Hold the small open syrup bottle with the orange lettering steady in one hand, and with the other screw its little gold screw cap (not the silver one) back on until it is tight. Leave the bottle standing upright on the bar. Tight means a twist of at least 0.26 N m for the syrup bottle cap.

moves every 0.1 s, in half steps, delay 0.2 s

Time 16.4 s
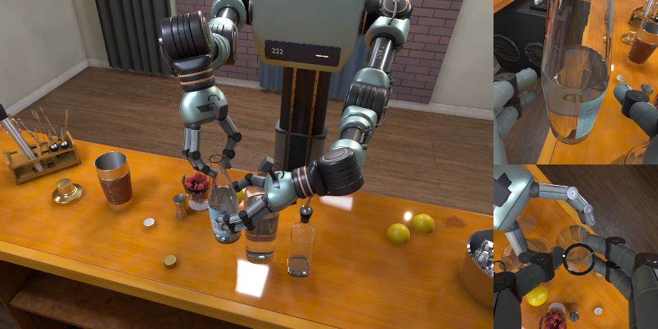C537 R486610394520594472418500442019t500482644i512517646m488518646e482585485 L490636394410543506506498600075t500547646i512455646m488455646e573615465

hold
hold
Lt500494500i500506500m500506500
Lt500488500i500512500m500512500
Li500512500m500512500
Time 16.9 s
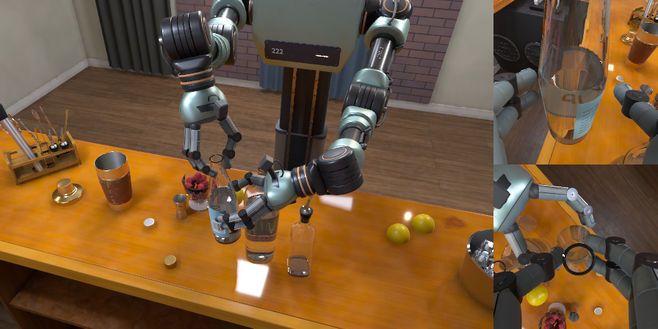C537 R486610394520594472418500442019t500482645i512517646m488518646e482585485 L490635394410543506506498600075t500547646i512455646m488455646e573615465

Lt500488500i500512500m500512500
Lt500498499i500501500m500501500
Lt500491498i500507499m500505499
Lt500481495i500514497m500513497
Lt500478494i500518496m500517496
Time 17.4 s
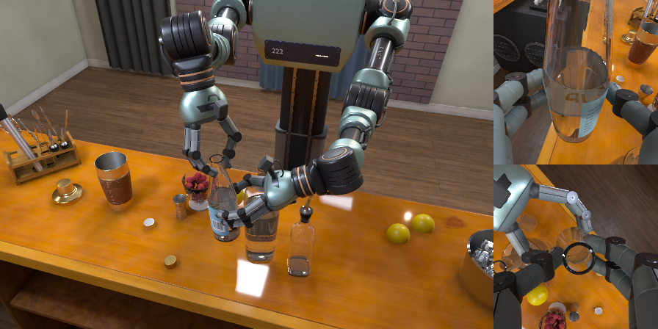C537 R486610394520594472418500442019t500482645i512517646m488518646e482585485 L490635394410543506506498600055t500536646i512464647m488465647e573615465

Lt500475493i500522495m500521496
Lt500475493i500522495
hold
hold
R501498507t500514494i500488495m500488496
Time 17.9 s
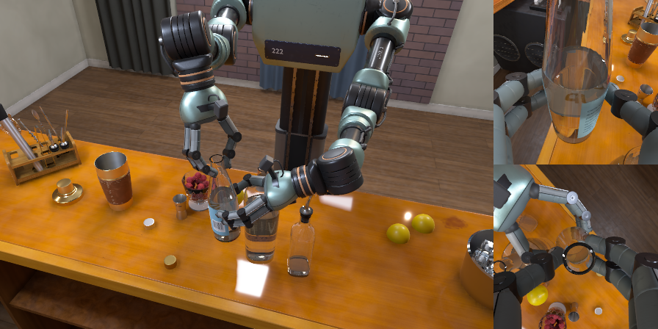C537 R486610394520594472418500442019t500482645i512517646m488518646e482585485 L490635394410543506506498600051t500534645i512466647m488466646e573615465

Rt500503499i500497499m500497499
Rt500499500i500501500m500501500
Rt500498500i500502500m500503500
Rt500497500i500504500m500504500
Rt500495500i500507500m500505500
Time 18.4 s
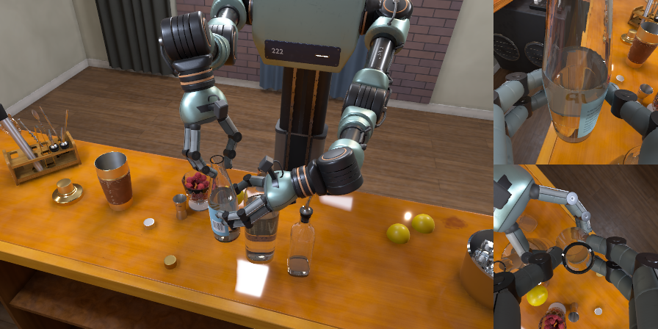C537 R486610394520594472418500442022t500480645i512518647m488519646e482585485 L490636394410543506506498600051t500534645i512466647m488467646e573615465

Rt500486500i500514500m500513500
Ri500513500m500512500
Rt500491500m500509500
hold
Ri500502500m500502500
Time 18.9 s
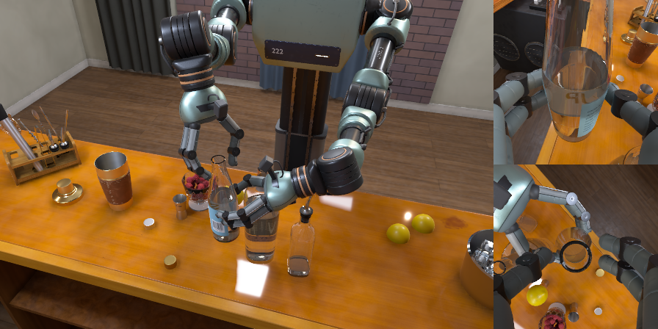C537 R486610394520594472418500442050t500465645i512533647m488533646e482585485 L490636394410543506506498600051t500534645i512466647m488467647e573615465

hold
R499490511499498502500
R487464520500494504500
R474452529498484508500
R459480533497464519500
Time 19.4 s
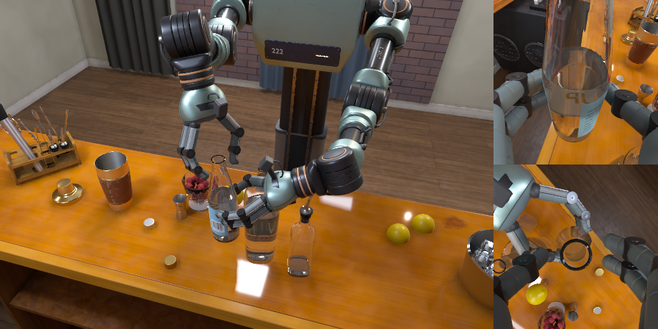C537 R486609395520594472419500441053t500464645i512535647m488534646e482585485 L490636394410543506506498600051t500534645i512466647m488467647e573615465

R447518534494448529500 L503494508
R445544528495440531500
R452558523496438529500
R461568516494438529500
R464574513493438528500
